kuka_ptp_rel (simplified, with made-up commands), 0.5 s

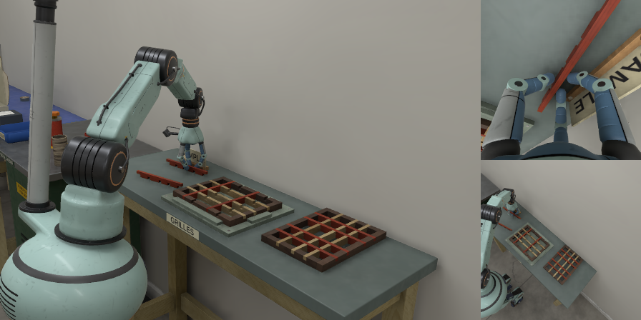R joints -35 48 67 -5 58 28, 505 361 22, 0 0 -100, 99 15 0, 24, tips 0 -20 146, 18 10 146, -17 10 147. Torso joints 274. Base. Camera -508 -1046 633, 63 71 -32, 75 -66 3

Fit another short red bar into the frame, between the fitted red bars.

GRIP(9.1)
SET_thumb({thumb_x 0.0, thumb_y 3.2, thumb_z 0.2})
SET_index({index_x -4.7, index_y -3.4, index_z 0.2})
SET_middle({middle_x 3.0, middle_y -2.3, middle_z 0.3})
